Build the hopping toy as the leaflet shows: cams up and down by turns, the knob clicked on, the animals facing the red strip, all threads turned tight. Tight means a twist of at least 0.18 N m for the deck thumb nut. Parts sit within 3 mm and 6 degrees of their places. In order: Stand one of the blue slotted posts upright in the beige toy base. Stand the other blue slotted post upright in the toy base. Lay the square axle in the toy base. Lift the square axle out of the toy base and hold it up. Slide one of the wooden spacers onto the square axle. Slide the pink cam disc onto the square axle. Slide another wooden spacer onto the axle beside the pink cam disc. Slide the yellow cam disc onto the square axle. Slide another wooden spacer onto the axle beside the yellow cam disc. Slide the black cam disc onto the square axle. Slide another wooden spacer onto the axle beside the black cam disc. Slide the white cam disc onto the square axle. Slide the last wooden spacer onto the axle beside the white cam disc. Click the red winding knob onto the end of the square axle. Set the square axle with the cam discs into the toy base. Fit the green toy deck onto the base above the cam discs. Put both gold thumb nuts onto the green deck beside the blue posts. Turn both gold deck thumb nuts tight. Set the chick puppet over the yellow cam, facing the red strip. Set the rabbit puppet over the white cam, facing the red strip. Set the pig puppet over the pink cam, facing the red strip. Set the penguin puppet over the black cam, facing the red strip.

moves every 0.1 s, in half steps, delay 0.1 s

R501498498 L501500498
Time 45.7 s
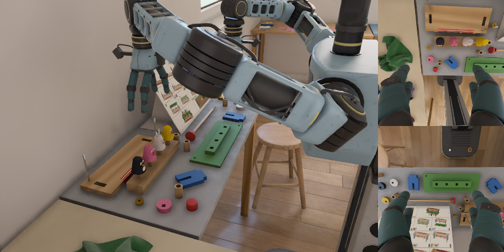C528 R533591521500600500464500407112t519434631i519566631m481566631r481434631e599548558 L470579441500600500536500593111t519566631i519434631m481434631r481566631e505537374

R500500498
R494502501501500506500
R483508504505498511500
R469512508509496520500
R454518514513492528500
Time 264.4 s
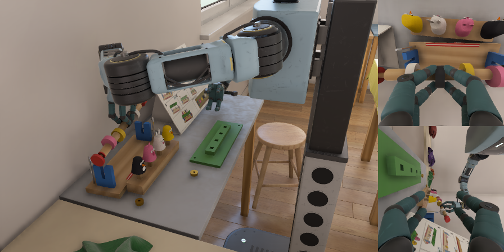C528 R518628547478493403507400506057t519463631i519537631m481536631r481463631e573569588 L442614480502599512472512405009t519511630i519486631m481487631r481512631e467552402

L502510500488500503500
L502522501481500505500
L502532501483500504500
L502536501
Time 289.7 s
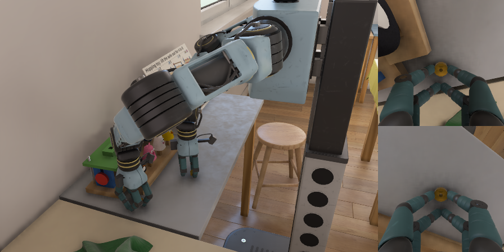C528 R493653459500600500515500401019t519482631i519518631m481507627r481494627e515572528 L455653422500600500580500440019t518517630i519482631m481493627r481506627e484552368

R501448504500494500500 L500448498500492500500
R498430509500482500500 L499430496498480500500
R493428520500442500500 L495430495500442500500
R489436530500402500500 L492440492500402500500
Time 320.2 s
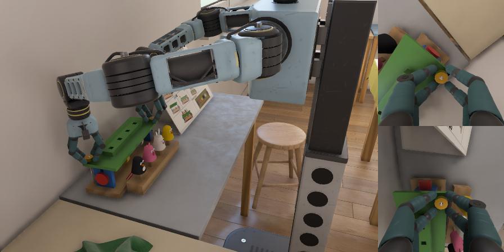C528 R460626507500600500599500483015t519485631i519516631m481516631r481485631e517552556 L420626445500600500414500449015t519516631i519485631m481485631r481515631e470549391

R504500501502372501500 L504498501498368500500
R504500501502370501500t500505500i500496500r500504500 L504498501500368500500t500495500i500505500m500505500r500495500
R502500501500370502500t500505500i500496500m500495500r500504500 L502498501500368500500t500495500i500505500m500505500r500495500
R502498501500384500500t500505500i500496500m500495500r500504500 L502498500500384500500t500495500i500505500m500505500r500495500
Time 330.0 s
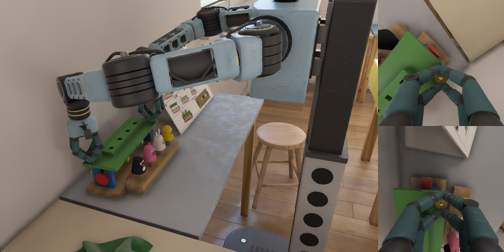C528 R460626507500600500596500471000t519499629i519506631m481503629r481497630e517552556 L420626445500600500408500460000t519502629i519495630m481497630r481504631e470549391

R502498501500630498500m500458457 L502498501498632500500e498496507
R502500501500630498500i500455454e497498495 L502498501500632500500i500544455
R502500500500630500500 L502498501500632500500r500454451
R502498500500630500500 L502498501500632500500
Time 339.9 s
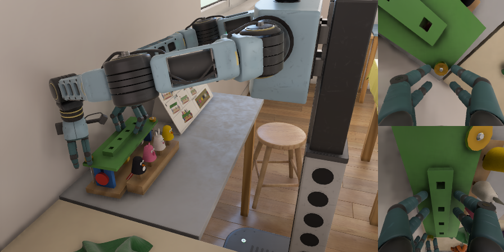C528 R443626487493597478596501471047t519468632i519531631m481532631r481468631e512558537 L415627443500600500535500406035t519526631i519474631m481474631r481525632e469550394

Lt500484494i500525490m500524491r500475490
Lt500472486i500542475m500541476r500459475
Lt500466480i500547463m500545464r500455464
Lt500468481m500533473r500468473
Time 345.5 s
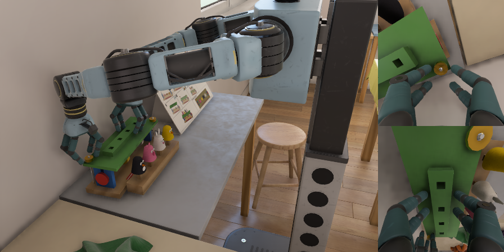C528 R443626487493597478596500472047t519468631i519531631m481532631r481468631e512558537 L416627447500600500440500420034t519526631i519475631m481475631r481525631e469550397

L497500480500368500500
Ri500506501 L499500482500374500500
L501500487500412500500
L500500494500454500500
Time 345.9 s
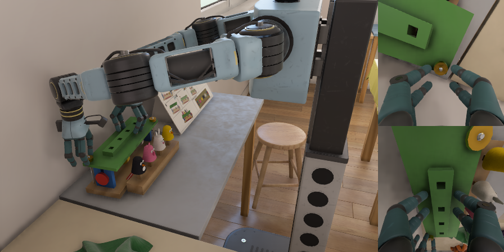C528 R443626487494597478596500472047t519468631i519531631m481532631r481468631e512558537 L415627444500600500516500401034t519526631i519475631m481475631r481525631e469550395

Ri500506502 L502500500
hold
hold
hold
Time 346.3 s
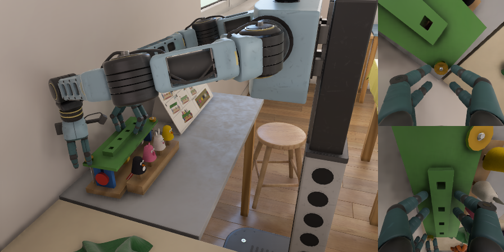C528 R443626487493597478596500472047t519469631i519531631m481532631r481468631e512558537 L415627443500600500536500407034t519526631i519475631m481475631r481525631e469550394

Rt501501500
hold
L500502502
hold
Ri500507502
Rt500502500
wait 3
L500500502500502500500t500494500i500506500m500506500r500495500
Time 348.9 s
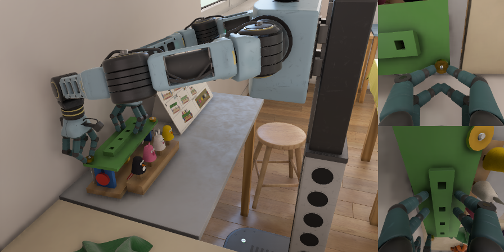C528 R443626487493597478596500472047t518470631i519532631m481532631r481468631e512558537 L415627447500600500464500407015t518516629i519485629m481496625r481505625e469550396

Rt500498500 L511498510498574499500
Rt501497500 L516498513500598500500
Ri500504501 L517500510500604500500
Ri500503501 L518500506500606500500
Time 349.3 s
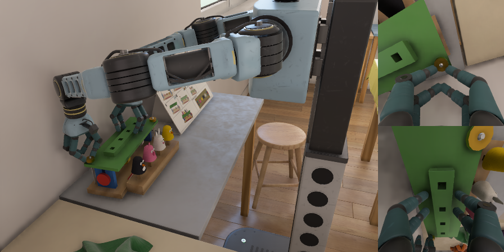C528 R443626487494597477596499472047t518469631i519533631m481532631r481468631e512558537 L416627449500600500429500429008t518513627i519488628m481496625r481505625e468550397

L518502499498600499500t500480488i500534471m500534472r500466471
L513504495498572499500t500481489i500533473m500533474r500467473
Ri500501502 Lt500509507i500490506m500490506r500509506
Lt500502503i500505499m500505499r500494499
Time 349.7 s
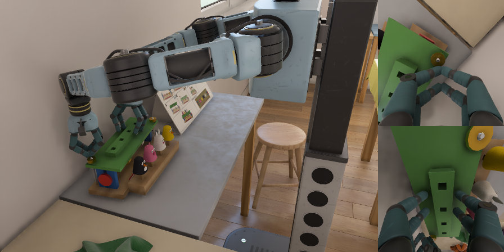C528 R443626487494597477596500472049t519468631i519533631m481532631r481468631e512558537 L418627451500600500403500474000t518506625i519496626m481496626r481506626e469550397

Ri500500502 Lt500507505i500490505m500491505r500508504
Li500489505
Li500487506
Ri500500501 Li500485506m500496501
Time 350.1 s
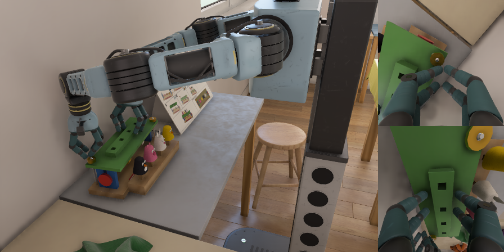C528 R443626487494597477596499472049t519468631i519533631m481532631r481468631e512558537 L418626451500600500403500477001t518513631i519496627m481489631r481512630e468550397

R500500498500500500500t500498501 L500500498500500500500i500483506
Ri500499501 Li500482506
Li500481506
Rt500499501 Li500481506
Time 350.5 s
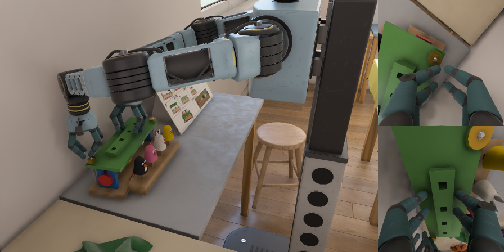C528 R443626486495597477596499472050t519468631i519533632m481532631r481468631e511558536 L417626451500600500403500477006t518514631i519491629m481486631r481514631e468550397

Ri500498500 Li500482505
Lt500502500i500484503m500499500r500501500
Ri500498500 Lt500512500i500492498m500488500r500512500
Rt500500499i500498499 Li500499497
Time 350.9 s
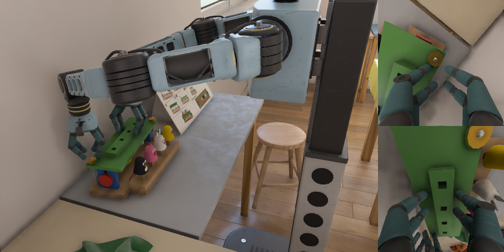C528 R443626486494597477596499472049t519467632i519533632m481532631r481468631e512558537 L418626451500600500403500477025t518515631i519473634m481485631r481515631e469550397

Rt500501499 L502500501i500502498m500491500
Ri500498499 Lr500504500
hold
hold
Ri500499500 L500502494500470500500
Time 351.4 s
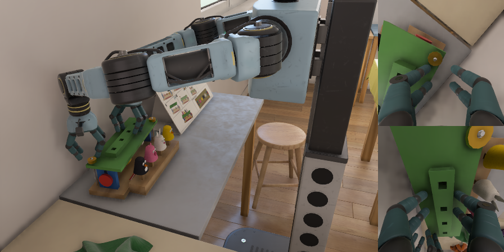C528 R443626486494597477596499472047t519468631i519531631m481532631r481468631e512558537 L418627451500600501403500477035t518525631i519474631m481475631r481525631e469550397

Rt500501500 L498506484500424500500
L495508479498386499500
Rt500502500 L493506479498368499500
Rt500502499 L491504482500362500500
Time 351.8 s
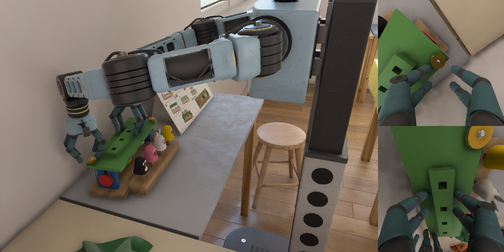C528 R443626486494597477596499472047t519468631i519531631m481532631r481468631e512558537 L417627448500600500417500444035t518526631i519475631m481475631r481525631e469550396

Ri500501500 L491504482500360502500
L495504481500360502500i500499500
Rt500501500 L499504480498362500500e502496493
Rt500500501 L502504483498390500500
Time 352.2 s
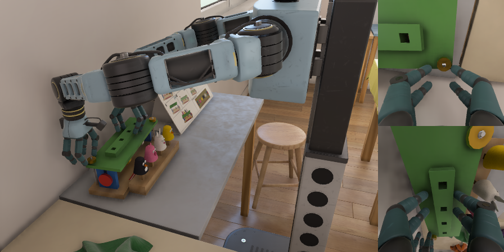C528 R443626486494597477596499472045t519469630i519530631m481532631r481468631e512558537 L416627445500600500486500401034t518526631i519475631m481475631r481525631e469551394

Rt500499501i500502500 L504502491498436500500i500498501
L503500497500474500500
Ri500501500 L504500501i500500501
Rt500498500 Lt501499500i500501500
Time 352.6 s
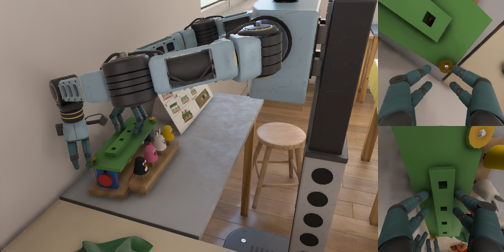C528 R443626486494597477596499472046t519470631i519532631m481532631r481468631e512558537 L415628443500600500535500406036t518526631i519474631m481475631r481525631e470550393

hold
Lt501498500
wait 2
Lt500499500i500499500
Rt500499501
L502496501
L502484501
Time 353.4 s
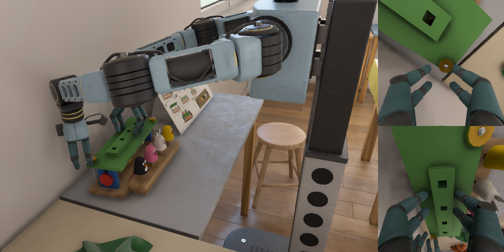C528 R443626486494597477596499472047t519468631i519532631m481532631r481468631e512558537 L416628443501600500535500406035t519526631i519474631m481475631r481525631e470550393

L502470501
L502458501
L502458501
L502472500
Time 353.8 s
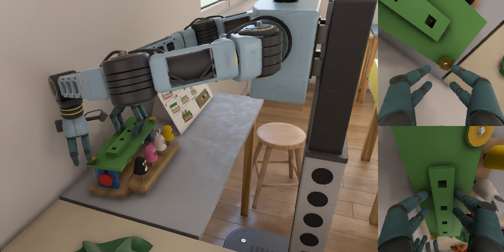C528 R443626486494597477596500472047t519468631i519532631m481532631r481468631e512558537 L416624443501600500535500406035t519526631i519474631m481475631r481525631e470549392

L502486501t500501500
Rt500499500
L502498501
hold
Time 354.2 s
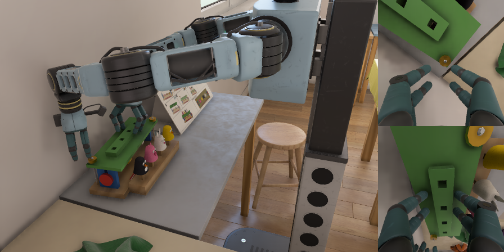C528 R443626486494597477596500472047t519468631i519532631m481532631r481468631e512558537 L416620443501600500535500406036t519526631i519474631m481475631r481525631e470547392

hold
Rt500499500
hold
hold
L504498501
Rt499500500
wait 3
L509496496500500502500
Rt501500500 L516498490
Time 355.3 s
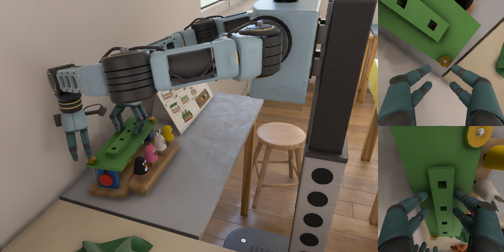C528 R443626486494597477596499472048t518468631i519532631m481532631r481468631e512558537 L416620443501600500535500406036t519526631i519474631m481475631r481525631e470547391

L516506490
L511518493
L506526499
Rt500501500 L504530501
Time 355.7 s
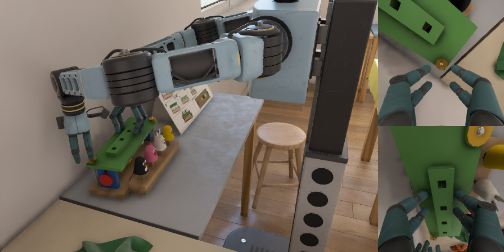C528 R443626486494597477596500472048t519468631i519532631m481532631r481468631e512558537 L418622441500600500535500406036t519526631i519474631m481475631r481525631e471547389

L502526501
L502518501
L502510501
hold
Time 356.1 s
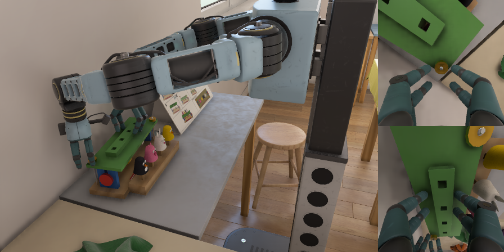C528 R443626486494597477596500472047t518468631i519532631m481532631r481468631e512558537 L418627441500600500535500406036t519526631i519474631m481475631r481525631e471549390

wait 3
L504500499
Lt500494500i500506500m500506500r500495500
Lt500494499i500506499m500506499r500495499
L504500501498500500500t500484495i500525491m500524491r500477492
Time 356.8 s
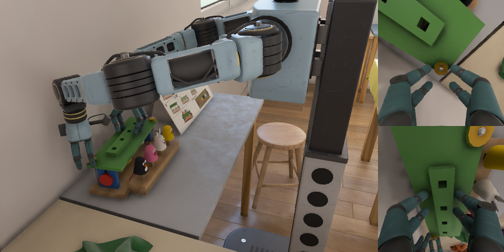C528 R443626486494597477596500472047t518469631i519532631m481532631r481468631e512558537 L418627441500600500535500406031t519523631i519476631m481477631r481523631e471550390

Lt500472486i500542476m500541476r500460477
Lt500466479i500548462m500546463r500454464
Rt501500500 Li500546463m500532473r500467473
L502498501500504500500t499467480i500547463m500532473r500467473
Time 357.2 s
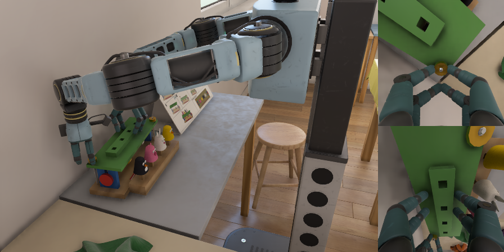C528 R443626486494597477596499472047t519469631i519532631m481532631r481468631e512558537 L418627441500600500535500406017t519517629i519483629m481496624r481505625e471550390

L501498506500528500500
L502498510500554500500r500467472
L501498512500572500500
Rt500499500 L503498514498580500500
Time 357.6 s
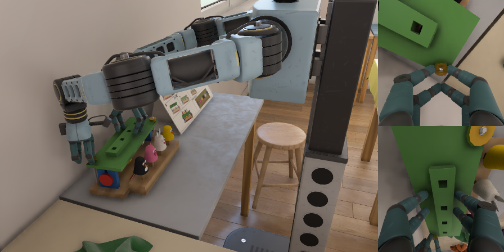C528 R443626486494597477596499472047t519469631i519532631m481532631r481468631e512558537 L418627442500600500517500401017t519517629i519483630m481496625r481505625e471550390

L505498513498582500500
Rt499499501 L505498513498578500500
L506498509500554500500
hold
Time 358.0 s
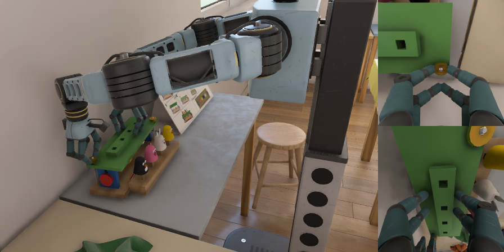C528 R443626486494597477596499472046t519469631i519532631m481532631r481468631e512558537 L418627444499600500470500404017t518517629i519483629m481496625r481505625e470550392

Lt501471483m500534471r500466471
Rt500498500i500499500m500496499 Lt501481490i500529478m500530477r500469477
Rt500498500m500495499 Lt501508507i500489506m500490506r500509506
Lt500503503i500502501m500503500r500496500
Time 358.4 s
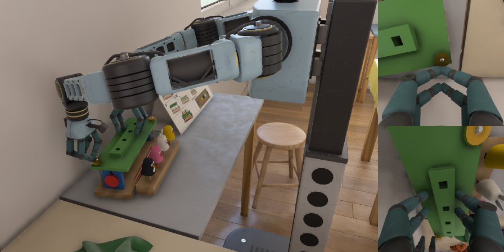C528 R443626486494597477596499472046t518470631i519532631m481535631r481468631e512558537 L418627445500600500463500407000t518506625i519496625m481495626r481505626e470550392

Rt500497500m500494500 Lt500503502i500502500m500502500r500498500
Lt500507501i500494501m500495501r500505501
Rt501497500m500493500 Lt500513502i500483503m500485503r500515503
Lt500514502i500480504m500482503r500518503
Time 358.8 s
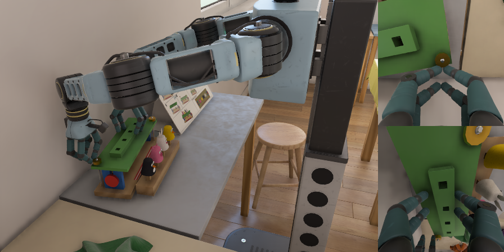C528 R443626486494597477596499472047t518469631i519532631m481534631r481468631e512558537 L418627445500600500464500407005t518513629i519492628m481491628r481509629e470550392

Rm500493499 Li500484502
Rm500493499
Li500493501
Rm500492499
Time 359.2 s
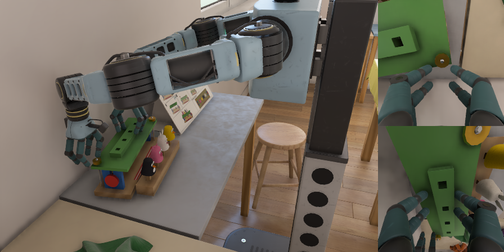C528 R443626486494597477596499472047t519468631i519532631m481533631r481468631e512558537 L418627445500600500464500407033t518525631i519475630m481476631r481524631e470550392

Rt500498500 L500500498500480500500
L500500492500440500500e501494498
L499500486500404500500
Rm500491498 L502500483498386500500
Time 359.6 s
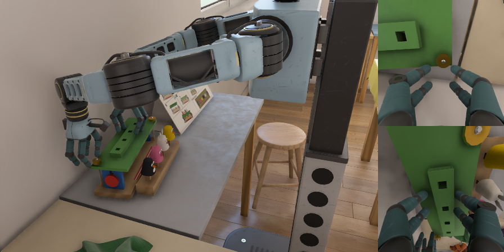C528 R443626486494597477596499472047t519468631i519532631m481533631r481468631e512558537 L418627444500600500483500401035t518525631i519473631m481475631r481525631e470550392

L502500485498402500500
L502498491500440500500i500501500
Rt499498501m500491499 Li500502500
hold
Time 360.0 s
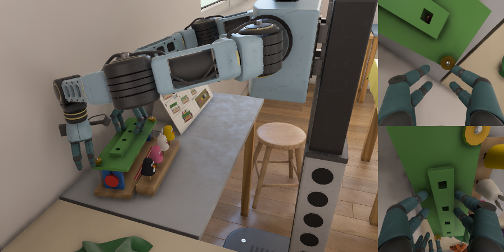C528 R443626486494597477596499472047t519468631i519532631m481533631r481468631e512558537 L418627441500600500534500406037t518526631i519472631m481475631r481525631e471550390

Rm500490499
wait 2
Rt500498500 Lt501500500m500499500r500501500
Rm500490499
Rm500489499 L503492503t501501500
L505478503
L503464503
